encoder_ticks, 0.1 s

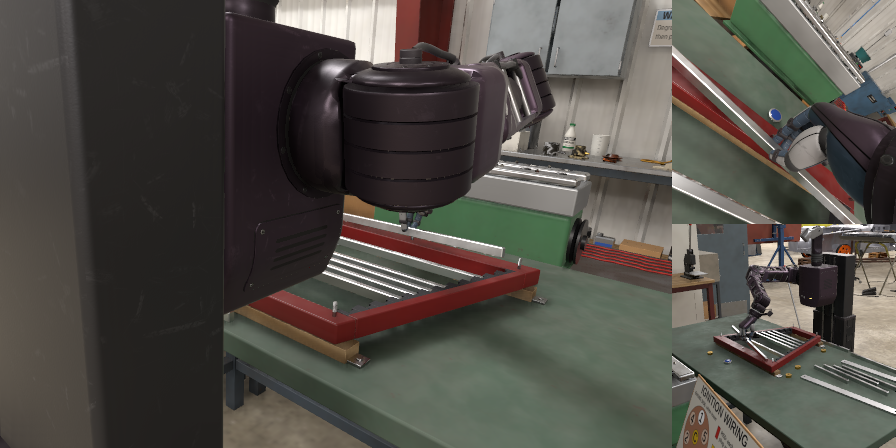R joints 100 1 -115 75 67 -63 89, 591 83 89, 0 -1 -100, 100 -6 0, 7, tips 15 29 104, 20 50 107, 6 48 104, -8 36 47, -19 35 43. Torso joints 651. Base. Camera -241 -324 335, 79 56 -27, 59 -80 7
3184,2057,739,2897,2812,1327,3055,7,15,29,104,20,50,107,6,48,104,-8,36,47,-19,35,43,651,0,0,2048

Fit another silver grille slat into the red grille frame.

3184,2063,740,2903,2808,1334,3055,0,18,45,98,18,39,103,5,42,101,-8,36,47,-18,35,43,651,0,0,2048
